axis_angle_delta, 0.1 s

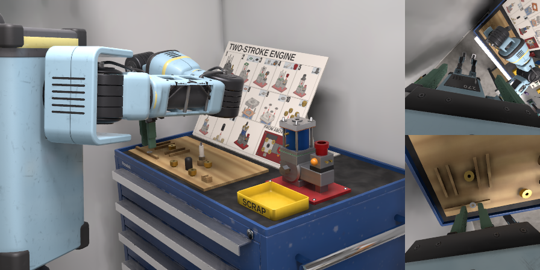R 461 -110 45, 0 0 -100, -56 -83 0, 25. L 361 -10 478, 0 0 -100, 0 -100 0, 110. Base. Camera -997 -889 558, 88 37 -29, 37 -93 -6

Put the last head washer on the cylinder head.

right position: 0.0 -0.1 -1.5
left position: 0.0 0.0 0.0
base: 0.0 0.0 0.0
